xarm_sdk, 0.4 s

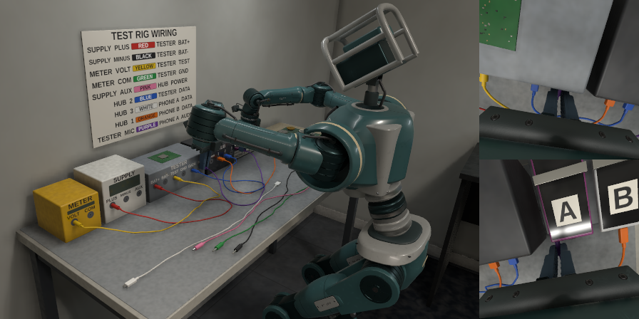R 521 -83 61, 18 0 -98, 0 -100 0, 7. L 520 147 61, 18 -1 -98, 0 -100 1, 7. Base. Camera -314 1110 611, 54 -75 -38, -80 -59 4
right.set_servo_cartesian([520.7, -82.9, 61.3, -179.9, -10.1, 0.0])
right.set_gripper_position(56)
left.set_servo_cartesian([520.5, 147.0, 61.1, 179.4, -10.5, 0.3])
left.set_gripper_position(57)
base.move(0.0, 0.0, 0.0)

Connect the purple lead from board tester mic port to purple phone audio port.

right.set_servo_cartesian([519.3, -82.1, 62.4, -179.9, -10.1, 0.1])
right.set_gripper_position(171)
left.set_servo_cartesian([519.0, 147.2, 63.6, 179.4, -10.4, 0.3])
left.set_gripper_position(173)
base.move(-0.4, 0.0, 0.0)
